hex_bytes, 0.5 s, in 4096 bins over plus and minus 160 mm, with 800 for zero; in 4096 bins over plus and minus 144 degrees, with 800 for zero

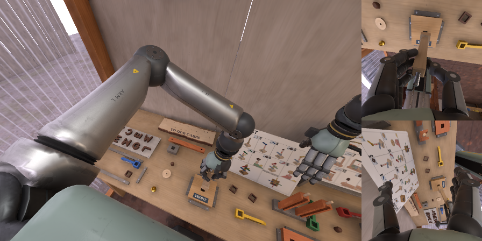R 440 450 235, -4 100 -4, -51 -6 -86, 126, tips 0 -75 145, 23 74 147, 0 74 147, -23 74 147. L 126 589 235, -14 98 -10, 93 10 -36, 16, tips 0 15 144, 23 -16 146, 0 -19 147, -23 -5 143. Base. Camera 834, 0 72 69, 100 0 0

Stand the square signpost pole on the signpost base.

AF37DE94A7FF80C76A00080080080080080080080080080080080080080282286E800800800FCE800800800800800800800800800800800800800800800
